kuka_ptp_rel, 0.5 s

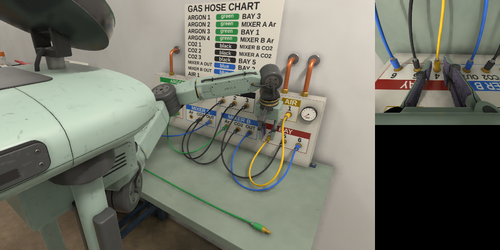R joints -25 108 78 86 -92 -95 -64, 800 -187 117, 29 1 -96, -3 100 0, 26. Torso joints 550. Base. Camera -30 -421 519, 73 55 -41, 60 -80 -1

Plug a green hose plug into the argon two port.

PTP_REL {A1 -12.35, A2 6.27, A3 -8.07, A4 11.36, A5 -9.03, A6 -7.99, A7 -19.83}
GRIP(29.7)
